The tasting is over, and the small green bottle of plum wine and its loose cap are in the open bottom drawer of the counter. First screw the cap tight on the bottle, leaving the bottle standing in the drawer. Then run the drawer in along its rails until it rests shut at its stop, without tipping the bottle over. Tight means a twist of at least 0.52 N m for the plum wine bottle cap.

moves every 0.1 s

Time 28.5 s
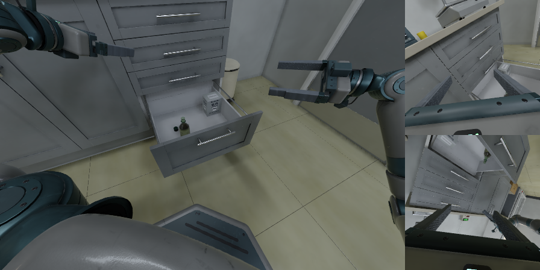C549 R561553358413515546457519412128e642598267 L429537379518538591593524472128e346543284

R500499499500500500474 L500499499500500500460
R498501502497501501500 L500504501498498496460
R494505507491502503500 L498512504495495490460
R490508512486503504500 L498519507492492484476
R488510515483503505500 L497523509490491481500
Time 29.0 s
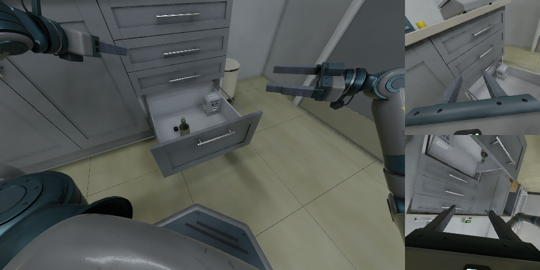C549 R559555361413517547454509411102e641598268 L428541381517541590596511476064e346543284

R487511515482503505500 L497524509489490481500
R487511514482504505500 L497524508489490481500
R487511514483504505500 L497524508489489481500
R487510513483504505500 L497524508490489481500
R487511514483504505500 L498524508490488482500
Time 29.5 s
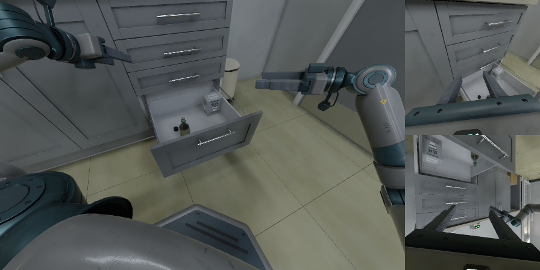C549 R553560367414523546450482415102e639595273 L427552385517550585598481492064e346544285

R487510514483505505500 L498523508490488482500
R486511513483505505500 L498523508490488483500
R486510513483505505500 L498524508490488483500
R486510513483505505500 L499524508490487483500
R486510513483506505500 L499524508490486483500
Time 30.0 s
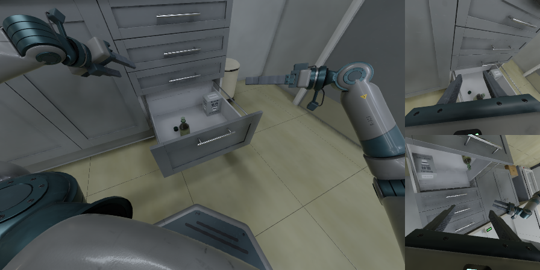C549 R547565373415528545447458426102e636592279 L426563389516558580589457514064e347545288

R486511513483506505500 L499524508490486483500
R486511513483506505500 L499524508490486483500
R486510512483506505500 L500524508490486483500
R485510512483506505500 L501524507490485484500
R485510512484507505500 L501523507490485485500
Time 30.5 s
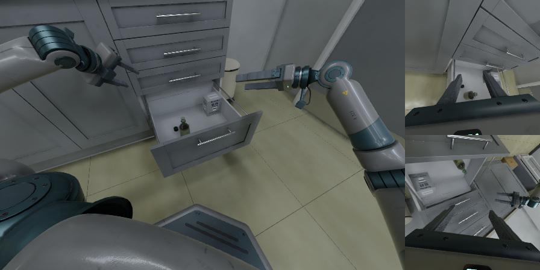C549 R541570379417533544445437445102e632590284 L426573393515565574570440539064e349547293

R485510511484507505500 L501524507490484485500
R484511511484507505500 L502524508490484485500
R484511511483507505500 L503524507491484485500
R484511511483507505500 L504523507491484485500
R484510510484507505500 L504523506491483486500
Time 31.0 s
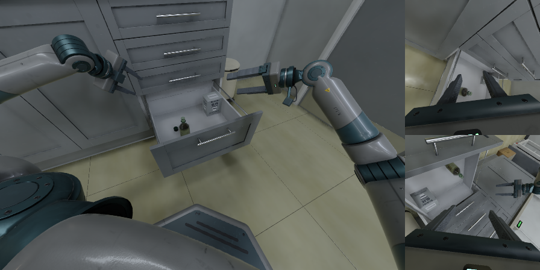C549 R534575384419538544446422468102e628589289 L427584396514572568544434561064e351550299

R485511510484507504500 L505523506490483486500
R484511509484508504500 L506524506491483487500
R484511509484508504500 L507523506491482487500
R483511509484508504500 L508523506491482487500
R483510509484508505500 L509522506491482487500
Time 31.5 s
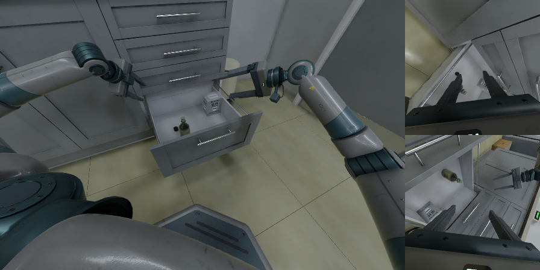C549 R527580388421544543449414493102e622587294 L430594399512579561513438577064e355554306

R483511508484509505500 L510522505491482488500
R484511508484509505500 L511522505491481488500e512510520
R483511507484509504500 L513521504491481489500
R483511507484509504500 L513520504491480489500
R482511507485509504500 L514520504491481489500
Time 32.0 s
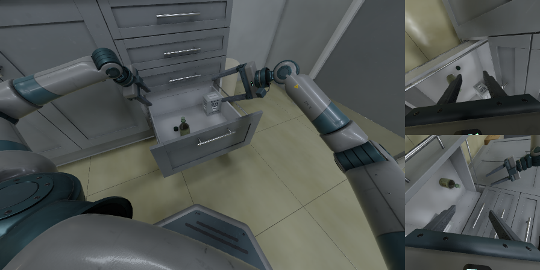C549 R519585392423549542456413520102e616585299 L434604401511584553480450584064e360559314

R483511506485509504500 L514520504491480489500
R483512506485509504500 L515520504492480490500
R483511505485510504500 L515519504492480491500
R483512505485510504500 L515519505492480491500
R483513505485510504500 L514520505492479491500
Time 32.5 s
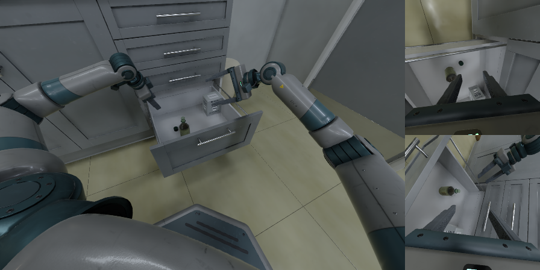C549 R512591394426554541465418545102e610585303 L440613403509589545450465579064e366564322

R483513505485510504500 L513520505492479491500
R483513504485510504500 L512520505492479492500
R483513504485511504500 L512520506492479492500
R483513503486511504500 L511520506492479493500
R483513503486511504500 L511521507492479493500
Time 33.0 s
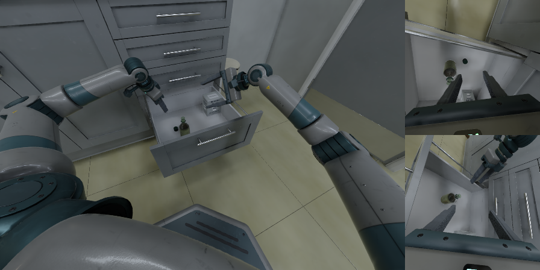C549 R505597396429558539479429567102e603584306 L445622406507593536424482562064e373570329

R483514502486511504500 L511521507492478493500
R483514502485511504500 L510521507492478494500
R484515502486511504500 L510521507493478494500
R484514502486511504500 L510521506493478495500
R485515502486512503500 L509521506493478495500
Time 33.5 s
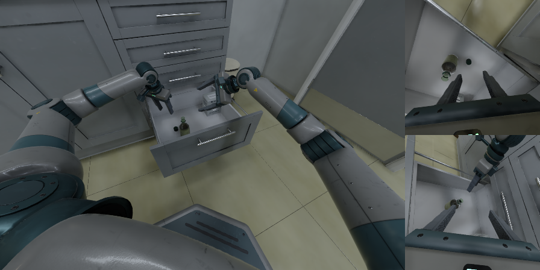C549 R497603398431562538495444583102e596585309 L449632409506596527407495536064e381576335

R484514502486512503500 L509521507493478496500
R484515501486512503500 L508521507493478496500
R484515501487512504500 L508521507493477496500
R485516501487512503500 L507522507493477497500
R485516500487512503500 L508522507493477497500
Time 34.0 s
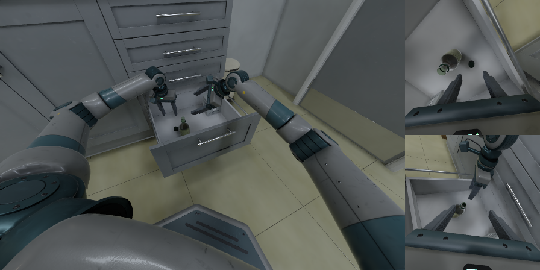C549 R491610398435567536512462592102e588587311 L453642412504598518400503504064e390582339

R486516500487512503500 L507522507493477498500e522509511
R486517500487513503500 L506522506493477498500e522510510
R487517500487513504500 L506522506494477499500
R487517499487513503500 L506522506494477499500
R488518499487513503500 L506522505494477499500
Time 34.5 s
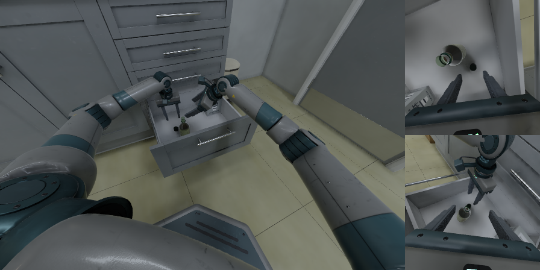C549 R485618398438571534531482593102e581588312 L455652415502600509405504470064e399587343

R488518499487513503500 L505522505494477500500
R490519499487514503500 L504523504494477500500
R492520499488514503500 L503524503494477501500
R496516499490511502500 L502519501495482501500
R498510499 L501510500498489501500
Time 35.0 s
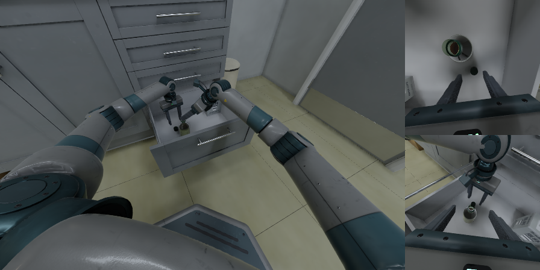C549 R481626398442574533548499588102e575591312 L457661417500600500419500441064e409591346

hold
hold
L500499499500500500500
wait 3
L500498500
R500498499 L500497500
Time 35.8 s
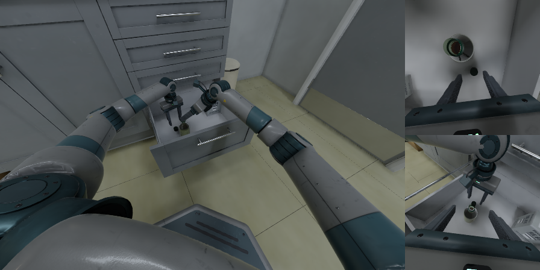C549 R481627398442575533549500587102e574591312 L457662417500600500420500440064e409592346

R501497498
L500497499
hold
hold
hold
hold
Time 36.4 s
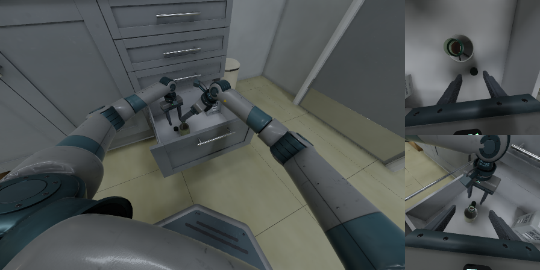C549 R481627398442575533549500587102e574591312 L457661416500600500420500440064e409592346

Re505489503
Re511476507
R500498500e515465509
Re514461509
Re511461508
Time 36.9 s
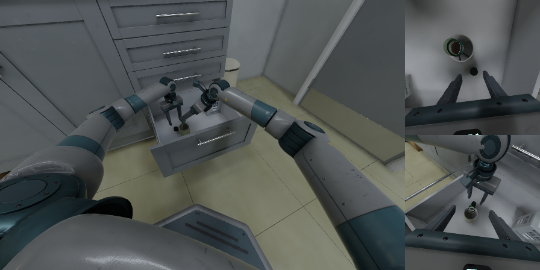C549 R481627398442574533549500587102e579582315 L457662416500600500420500440064e409592346

Re508458508
Re504459507
Re501459506
Re498461505
R501499499e494463505
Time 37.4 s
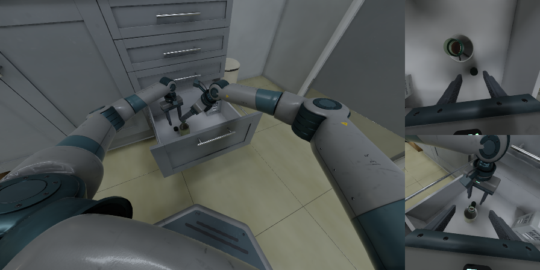C549 R481627398442574533549500587102e581564318 L457662416500600500420500440064e409592346

Re491463504
Re490467503
Re488469502 Le502502500
Re486473502
Re485474501
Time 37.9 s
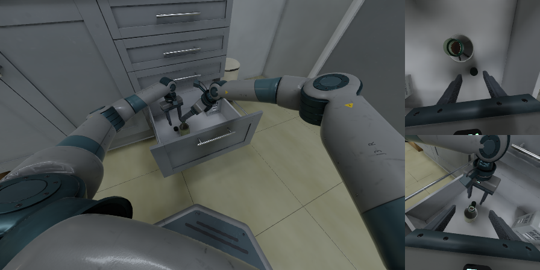C549 R481627398442574533549500587102e577549319 L457662416500600500420500440064e409592346

Re485476500
Re486479499
Re485483500
Re485485500
Re484486500
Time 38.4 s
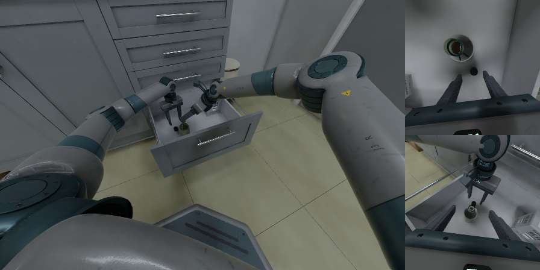C549 R481627398442574533549500587102e571539319 L457661417500600500420500440064e409592346

R501498500e485485498
Re485488499
Re485489499
Re486491499
hold
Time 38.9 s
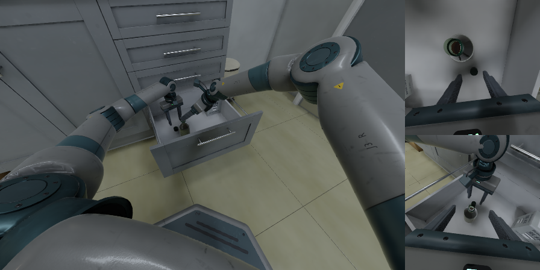C549 R481627398442574533549500587102e565532318 L457662416500600500420500440064e409592346

hold
hold
hold
hold
R494516503 L497515501
R488533506e491541505 L494532502
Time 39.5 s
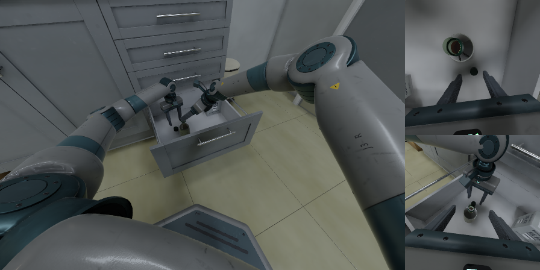C549 R480629399442574533549500587102e564532318 L456664417500600500420500440064e409592346

R483549508e488563508 L493543501
R482552509e489569505 L496541501e507511497
R484550509501501500500e486569501 L498531500e508511498
R486550508e484568497 L499524500
R490545506e484561495 L500514500501500500500
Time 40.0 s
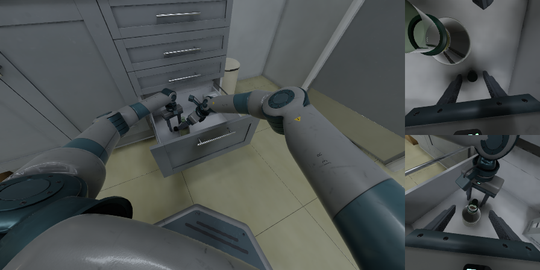C549 R473651403442575532549500587102e559558320 L455679417500600500420500440064e412598345

R493539504e486553492
R497530502e490542492
R499523500e491532494
R500514500 L500499499
hold
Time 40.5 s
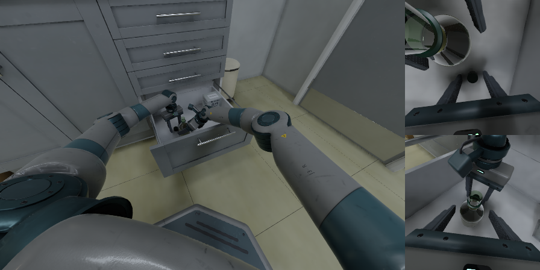C549 R472662404442574533549500587102e555575317 L455680417500600500420500440064e413599344

hold
hold
hold
R500498499500500500460 L500498500500500500460
R500498499500500500460 L500498500500500500460
R500498499500500500460 L500498500500500500460
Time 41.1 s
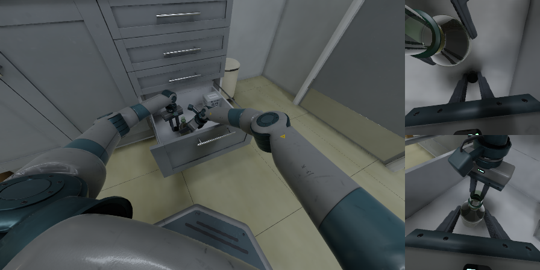C549 R472662403442575533549500587067e554575317 L455680417500600500420500440029e413599344

R501498499500500500460 L500498499500500500471
R501498499500500500490
R501498499500500500490
R501498499500500500490 L500490499500496500500
L500475499500488500500
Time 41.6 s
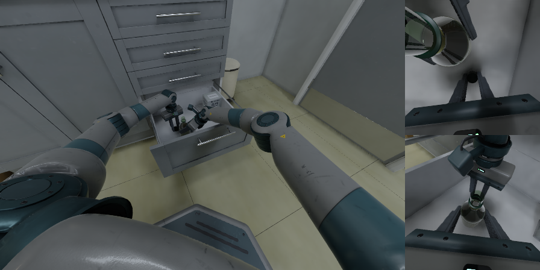C549 R472662403442574533549500587067e554575317 L455679417500600500421500438029e412598344

L500460498500481500500
L501452497500477500500
L500451495500476500500
L501451493499476500500
L502451491499476500500
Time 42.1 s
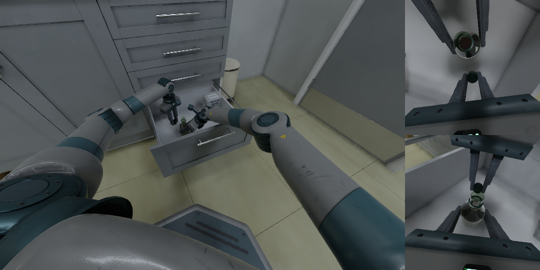C549 R472662403442574533549500587067e554575317 L455660415500600501446501416029e407593345

L503451489499476500500
L506452487500476500500e494485504
L507452487500477500500
L510452487499477500500
L513454488499476500500
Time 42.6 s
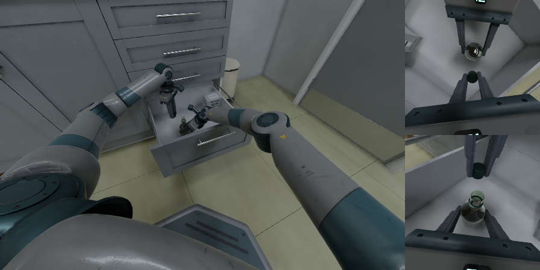C549 R472663403442574533549500587067e554575317 L458640411500600500478500402029e404588346

L519457487499476500500e506481510
L525461486500476500500e506476511
L531471484500477500500e508478511
L535485482499477500500e514491509
L533501483499479500500
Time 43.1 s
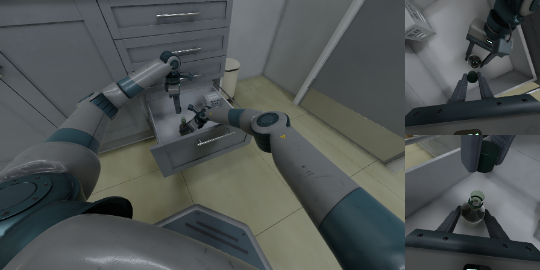C549 R472663404442574533549500587067e554575317 L469628404500600500512500401029e407580349

L525513487499481500500
L515515492500486500500
L507511496
hold
hold
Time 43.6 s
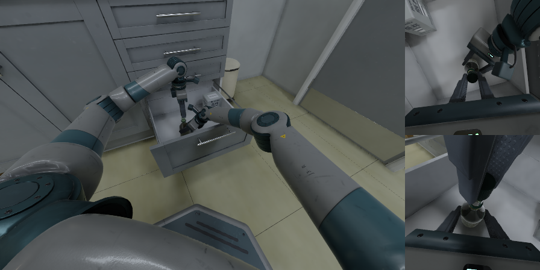C549 R472662403442574533549500587067e554575317 L474633402500600499528500404029e410583350

hold
L498505501
L495511503
L495513503
L497511501
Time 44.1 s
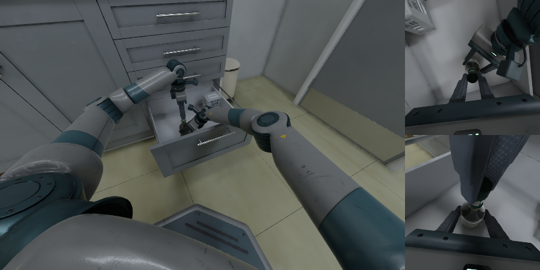C549 R472662403442574533549500587067e554575317 L473636403500600499527499404029e410584349

L499508500
L500506499
L500504500
L501503499
hold
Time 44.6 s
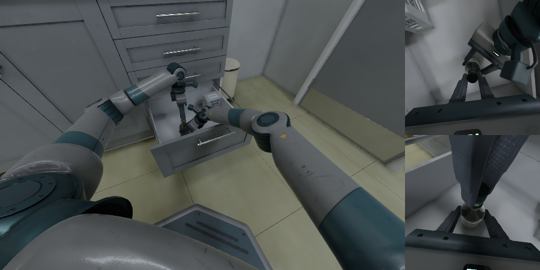C549 R472662403442574533549500587067e554575317 L473639403500600499527500404029e410586349

hold
L500499500
hold
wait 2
L500502499
L500506499
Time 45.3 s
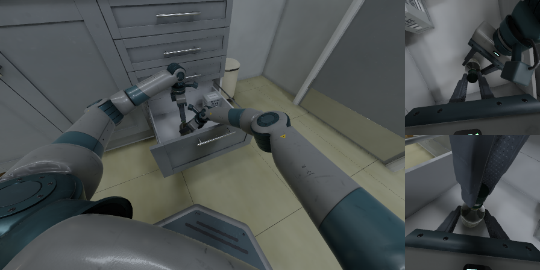C549 R472662403442574533549500587067e554575317 L473639403500600500527500404029e410586349

L500508499
L500507499500503500500
L501504499500522500500
L500501499500544500500
L500501499500562500500e497491502
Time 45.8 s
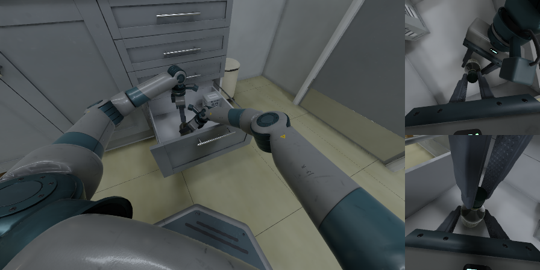C549 R472662404442574533549500587067e554575317 L473642403500600500508500400029e409587348

L500501499500569500500
L500501499499571500500
L500501499499571500500
L500501499499571500500
L500501498499570500500e499491502
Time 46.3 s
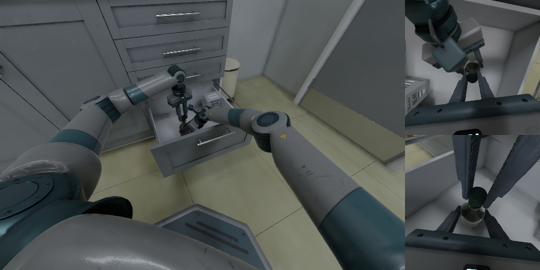C549 R472662404442574533549500587067e554575317 L473642403500600500420500440029e408583349

L500501498499570500500
L499501498499571500500
L499501498499571500500
L499500498499571500500
L499500498500570501500
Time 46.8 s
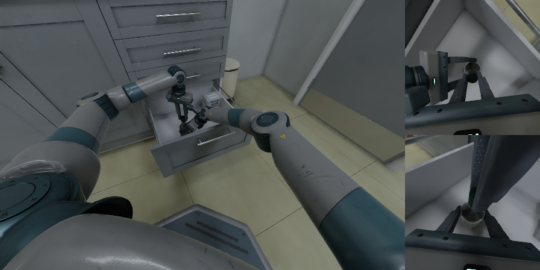C549 R472663403442575533549499587067e554575317 L473642403501600499407501537029e407579350

L499500498500571501500e501492503
L499500498500571501500
L498500499500571501500
L498500499500570501500
L498500499500570501500
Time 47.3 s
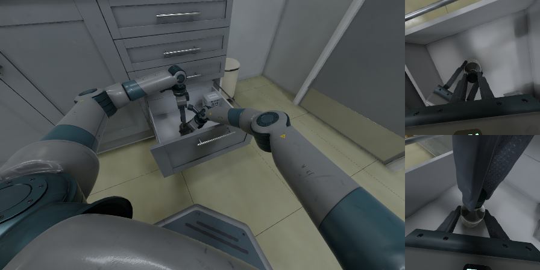C549 R472662403442575533549499587067e554575317 L473642403500600499484501599029e407576350

L498500499500571500500e500492502
L498500499500571500500
L498500499500571500500
L499500500501570500500
L499500500501570500500
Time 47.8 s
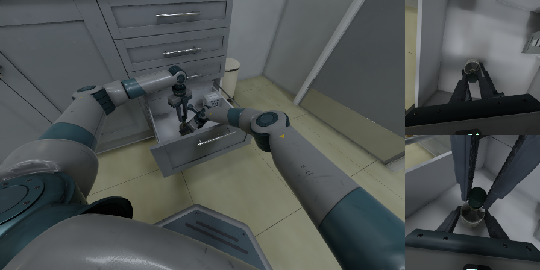C549 R472662404442575533549500587067e554575317 L473642403500600499576501565029e407574351

L499500500500571500500
L499499500500571500500
L499499500500571500500e500495501
L499499500500570499500
L499499500500567499500
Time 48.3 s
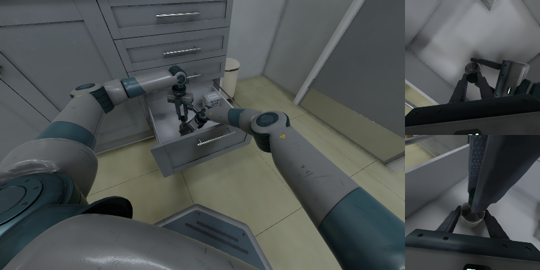C549 R472662404442575533549500587067e554575317 L473642403500600500595500469029e406572351

L499499500500548500500
L500499499500526500500
hold
hold
hold
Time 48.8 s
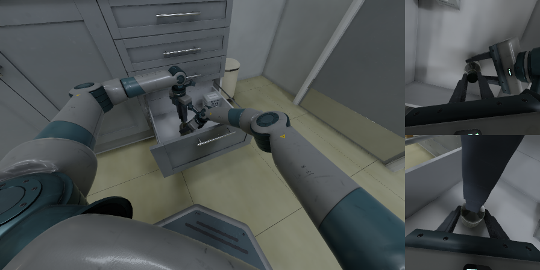C549 R472662403442575533549500587067e554575317 L473642403500600500574500433029e406571351

L500499500500500500512
hold
L500498500
hold
L500498499500496500500
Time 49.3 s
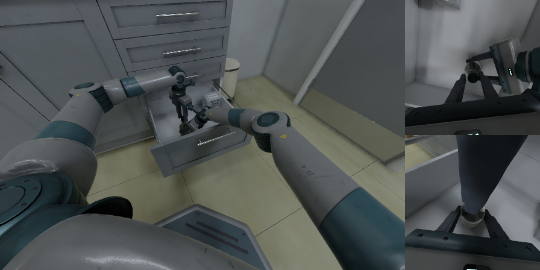C549 R472662403442574533549500587067e554575317 L473642403500600500574500433041e406571351

L500498499500479500500
L500499499500458500500e502501501
L500499499500443500500
L501499499500436500500
L500498499500435501500
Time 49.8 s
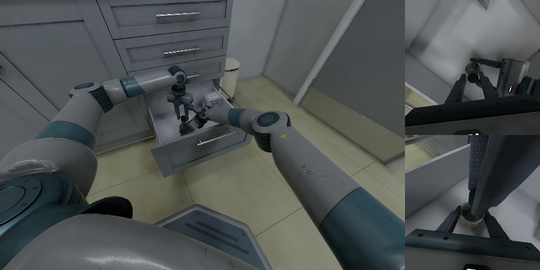C549 R472662403442574533549500587067e554575317 L473642403500600500598500483041e406571351

L500498499500434501500
L500499500500435501500
L500499500501435500500e502504500
L500499500501435501500
L500498499500434501500
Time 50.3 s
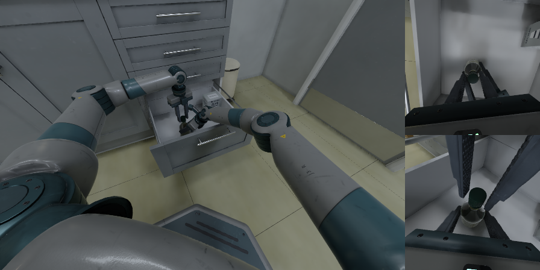C549 R472662403442574533549500587067e554575317 L473642403500600500571501570041e406574351

L500499499500434500500
L501499499500435500500
L501499499500435500500
L501498499500435501500e503505500
L500499499500434501500
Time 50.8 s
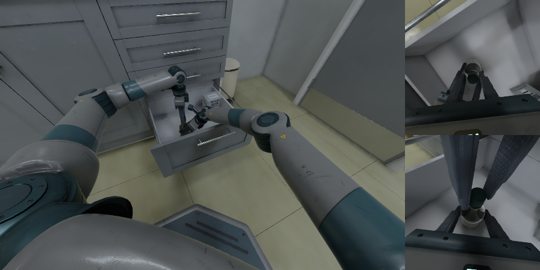C549 R472663403442574533549500587067e554575317 L473643403500600499483501599041e407577350

L500498500500435501500
L500498500500435501500
L500499500500435500500
L501499499500434500500e502507499
L500499499501434501500
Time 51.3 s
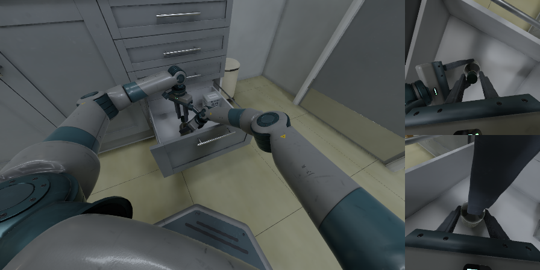C549 R472662403442574533549500587067e554575317 L473642403500600499410501543041e407579350

L500498500501435501500
L500498499500438501500
L500499499500456500500
L500499499500476500500
hold
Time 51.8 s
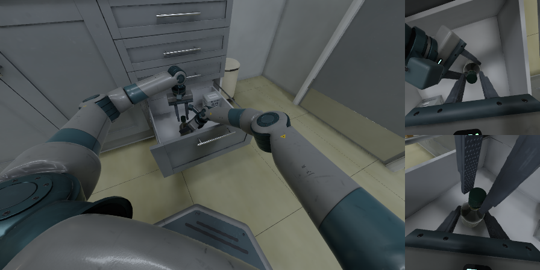C549 R472662403442574533549500587067e554575317 L473642403500600499405500469041e408582349

hold
hold
L501498500500500500460
L502498501
hold
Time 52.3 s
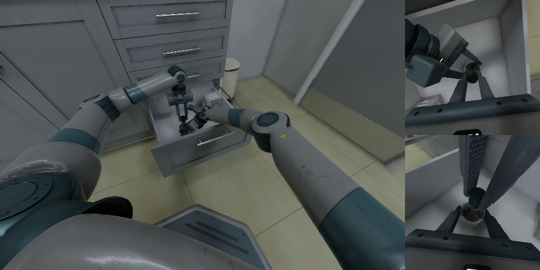C549 R472662403442574533549500587067e554575317 L473642403500600499405500467029e408582349

hold
hold
L500499500501504500500
L500499500501523500500e499495501
L500499500500545500500
